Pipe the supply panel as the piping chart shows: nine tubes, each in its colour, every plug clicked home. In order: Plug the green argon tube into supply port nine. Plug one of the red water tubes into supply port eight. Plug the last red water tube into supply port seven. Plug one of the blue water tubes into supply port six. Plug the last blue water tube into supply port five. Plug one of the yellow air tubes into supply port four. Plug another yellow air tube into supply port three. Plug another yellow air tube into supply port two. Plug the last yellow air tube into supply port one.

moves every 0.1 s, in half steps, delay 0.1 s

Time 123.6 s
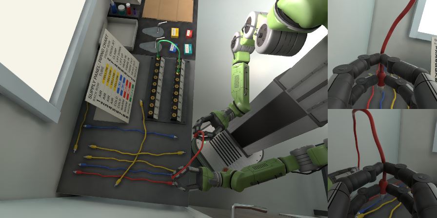C567 R538694305418483446446495584000t519496646i518507647m482511645r482490645e598684412 L515707263401486503506483598000t518501645i518493647m482488646r482509645e650704281

L500498500
hold
Rt500533475
hold
hold
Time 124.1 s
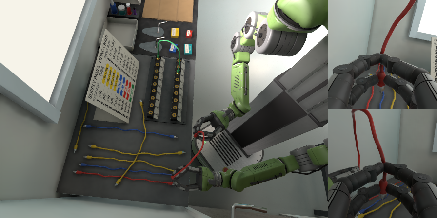C567 R538694305418483446446494584000t519497646i518507647m482511645r482490645e598684412 L515706263401486503506483598000t518501645i518493647m482488646r482509645e650704281

B500499498
B499495489
B498490477
B497484463
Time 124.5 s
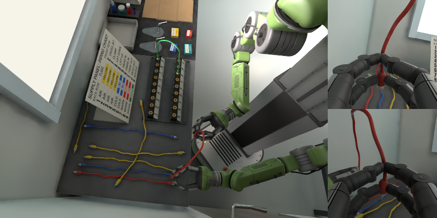C567 R538694306417483447447494584000t519497646i518507646m482511645r482490645e598684413 L514707264401486504507483598000t518501645i518493647m482488646r482509645e649704281

L500500506500500500500 B496478452
B495473441
B494470432
B493468426
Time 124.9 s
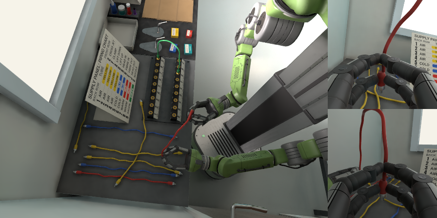C567 R532694327411483458458494591000t519497646i518507646m482511645r482490645e606684426 L503707289402486517520483596000t518501645i518493647m482488646r482509645e640704288

B492466422
L503496501 B492465422
B492466422
B493468426
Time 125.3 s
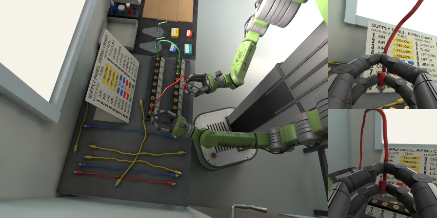C567 R529694364404483479479494598000t519497646i518507646m482511645r482490645e623684444 L492707334409486539541483590000t518501645i518493647m482488646r482509645e625704302

B493470431
B494473439
B495477449
B497483460
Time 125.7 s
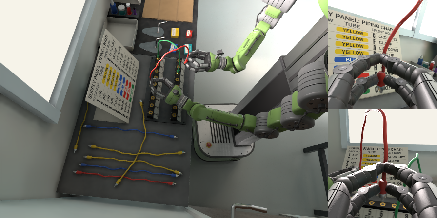C567 R534694398401483498499495600000t519497646i518507646m482511645r482490645e642684456 L491707376418487556558483580000t518501645i518493647m482488646r482509645e615704317

B498488473
B499494486
hold
hold
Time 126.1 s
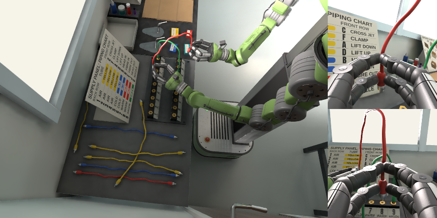C567 R538694412402483507508495600000t519497646i518507647m482511645r482490645e650684461 L494706393424486563564483575000t518501645i518493647m482488646r482509645e612704324

hold
hold
hold
R497506505 L498492513496510502500
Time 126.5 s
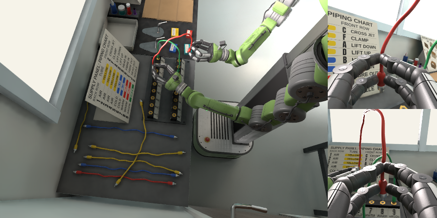C567 R538694411402483507508494600000t519497646i518507647m482511645r482490645e650684460 L494707392424486563564483574000t518501645i518493647m482488646r482509645e612704324

R492514509 L494488523492520502500
R489520512498502499500 L491490528487528501500
R491522511 L490494529486532500500
R493520510496504499500 L492494533484534499500
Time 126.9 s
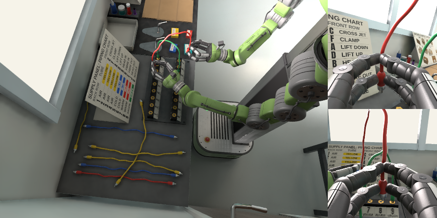C567 R536697413402483508509495599000t519497646i518507647m482511645r482490645e653684457 L493705397432489572573487567000t518501645i518493647m482488646r482509645e607703326

R494520508496504499500 L494494537486534500500
R496518507497504498500 L496500538487534501500
R497520505497506498500 L499506538491536503500
R492524509498504496500 L503514536494536506500
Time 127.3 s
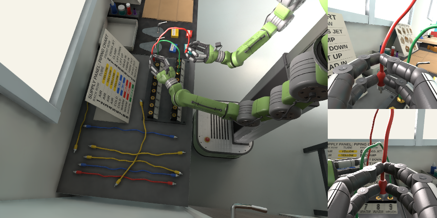C567 R535701415402484511511497599000t519497646i518507647m482511645r482490645e653686454 L492705405452497587587493548000t518501645i518493647m482488646r482509645e596701329

R486530514497502493500 L508522532497536505500
R480544523497500493500 L514536526498534506500
R477556528497498493500 L516544520501532506500
R481554528498498492500 L514540512502524504500
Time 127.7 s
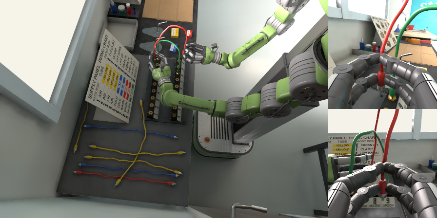C567 R532708419402488513513499599000t519497646i518507647m482511645r482490645e654688448 L494710413475498597597498525000t518501645i518493647m482488646r482509645e583699333

R488540521500498493500 L508530506502514504500
R496520509499498497500 L506518502501506503500
R502508504
hold
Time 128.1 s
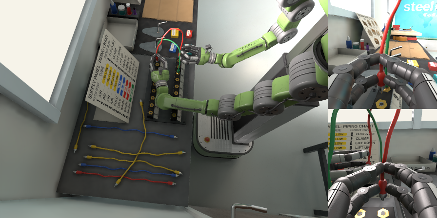C567 R528717423401492512512499599000t519497646i518507647m482511645r482490645e657690439 L496717414487495599599500513000t518501645i518493647m482488646r482509645e575697334

hold
hold
R501510498498498499500t500532476 L500512500
R501520498 L503522499
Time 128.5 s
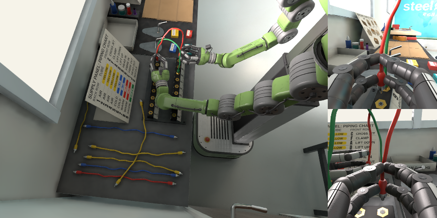C567 R528717423401492512512500599000t519497646i518507647m482511645r482490645e657690438 L496717414487496599599500513000t518501645i518493647m482488646r482509645e575697334

R501526498 L503526499
R501524498 L500522500498500499500
R501520498 L500520500
R503516499 L503516499
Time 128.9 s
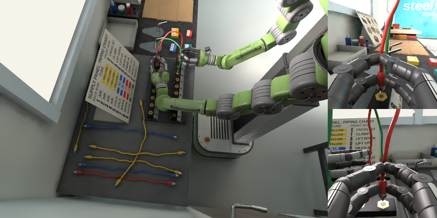C567 R528722423401493511511500599000t519497646i518507647m482511645r482490645e656692437 L496722415487496599599500513000t518501645i518493647m482488646r482509645e573696335

R503512499 L503510499
hold
hold
hold
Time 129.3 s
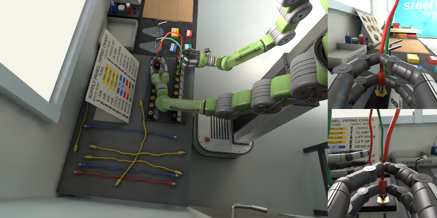C567 R528724423401492511511500599000t519497646i518507647m482511645r482490645e655692437 L496723415487496599599500513000t518501645i518493647m482488646r482509645e572695335

R500510500 L501510498
R500516500 L503516499
R500522500 L503524499
R500526500 L503528499
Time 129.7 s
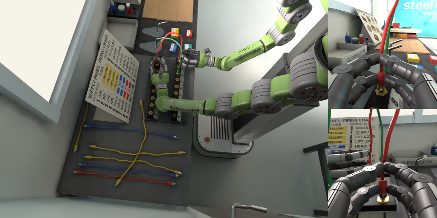C567 R528725423401492511511500599000t519497646i518507647m482511645r482490645e654693437 L496724415487496599599500513000t518501645i518493647m482488646r482509645e572695335

R500528500 L503530499
R497522501 L502530501
hold
L502522501
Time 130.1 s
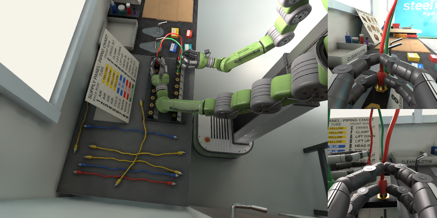C567 R528726423401491511511501599000t519497646i518507647m482512645r482490645e653693436 L496725414487495599599501513000t518501645i518493647m482488646r482510645e570694336

R499508502 L502510501
R500496500 L501498503
R498494499 L501496503
R498496499498500499500
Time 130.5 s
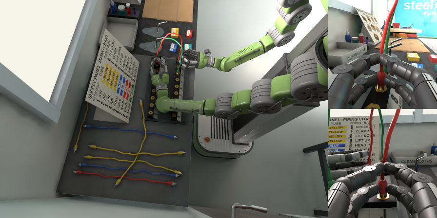C567 R528726423401492511511500599000t519497646i518507647m482511645r482490645e654693437 L496725414487496599599500513000t518501645i518493647m482488646r482509645e571695335

hold
hold
Rt500528480i500457466m500459471r500539472 Lt500472479i500543465m500542470r500460471
Rt500512491i500476484m500475487r500523488 Lt500489491i500525483m500526486r500477487
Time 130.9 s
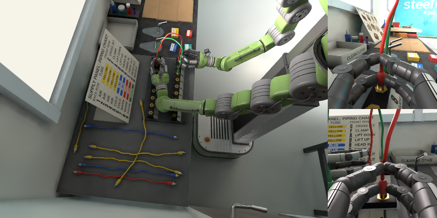C567 R528726423401493511511501599000t519497646i518507647m482511645r482490645e654693437 L496725414487497599599500513000t518501645i518493647m482488646r482509645e572696335

Rt500492499i500501497m500498498r500500499 Lt500510500i500499497m500503498r500500499
Rt500484501i500512500m500507501r500492502 Lt500517502i500488500m500494501r500509502
Rt500483502i500514500m500508501r500491502 Lt500515502i500486501m500493501r500510502
Rm500508501r500491502 Lm500493501r500510502
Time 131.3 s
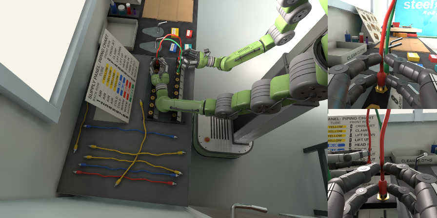C567 R528725423401493511511501599010t519486645i518512645m482515646r482486646e654693437 L496725415487497599599500513009t518513646i518488646m482485646r482514646e572696335

Rt500497501i500504501m500504501r500496501 Li500495500m500496500r500505500
Rm500501500r500499500 Li500499500m500499500r500501500
R515500496m500499500 L502498487500502500500i500501500m500501500r500499500
R533500491499502502500t500501500i500499500r500501500 L502498468
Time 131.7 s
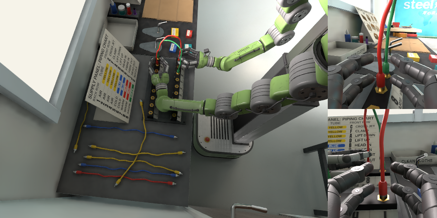C567 R528725423401493511511501599024t519480647i518520647m482520647r482480647e654693437 L496725415488497599599500512023t518519647i518480646m482480647r482520647e572695335

R549490484499506504500 L503492445494504501500r500499500
R557470480501510503500 L505480424490508501500
R545450475503512499500 L501466419483512501500
R521430461504512498500 L498456431478512500500
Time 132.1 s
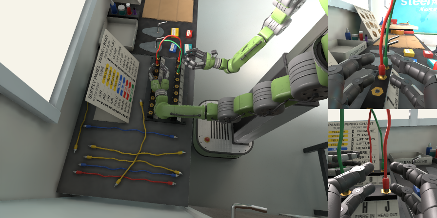C567 R538721420402492515515501599022t519481647i518519647m482519647r482481647e651690452 L497722402491502600600500509022t518519647i518481646m482481647r482519647e574696331

R500414450504512498500 L495450446477510499500
R491408446504512498500e441518499 L494448455477510499500
R488408446503512499500e452524478 L494448462476510501500
R485408447503510499500 L495448468477512502500
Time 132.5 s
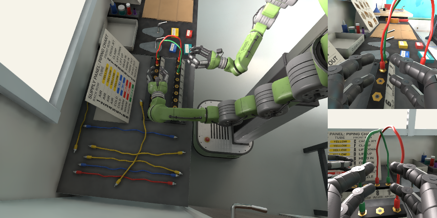C567 R538704410403493523523498597022t519481647i518519647m482519647r482481647e638690461 L495713391498519598600501502022t518519647i518481646m482481647r482519647e574695327

R484416451503510499500 L493454471478510500500
R486432460503508499500 L494464477483508501500
R492454473 L496476485487506501500
R499476487 L499488494
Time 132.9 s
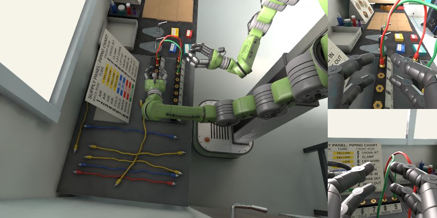C567 R535688401404494529529496596022t519481647i518519647m482519647r482481647e630694452 L494705385504532595600501496022t518519647i518481646m482481647r482519647e569692326

hold
L502498501
R502500501
B503503502
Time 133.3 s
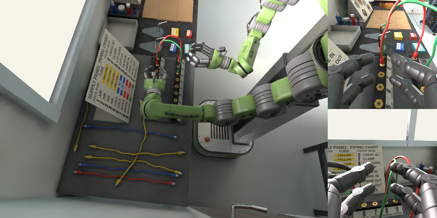C567 R535687400404493529529496596022t519481647i518519647m482519647r482481647e629694451 L494704385505534594600501495022t518519647i518481646m482481647r482519647e568691326

L503500499 B510511508
B520522517
B530533526
B536540531
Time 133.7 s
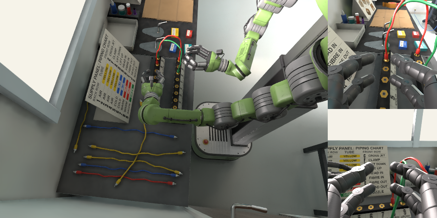C567 R529686393404493526526496597022t519481647i518519647m482519647r482481647e623694446 L489704376501534594600502498022t518519647i518481646m482481647r482519647e564691320

B539544534
B539544533
B535539530
B527530524
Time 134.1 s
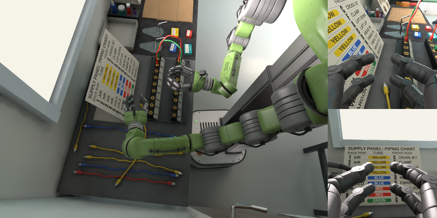C567 R508687363402494516517496599022t519481647i518519647m482519647r482481647e600694429 L470705343493533594600501507022t518519646i518481646m482481647r482519647e553691298

B517519516
hold
hold
hold
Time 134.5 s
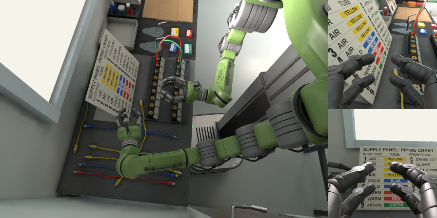C567 R503687352401493513513496599022t519481647i518519647m482519647r482481647e588694419 L465705331489533594599501511022t518519646i518481646m482481647r482519647e549691286

hold
hold
hold
hold
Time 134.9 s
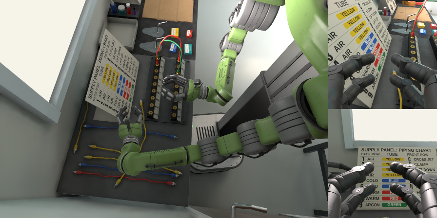C567 R504687354401493513513496599022t519481647i518519647m482519647r482481647e588694419 L466704332489534593599501511022t518519647i518481646m482481647r482519647e548691286

hold
hold
hold
R500498500 L500498500499500501500
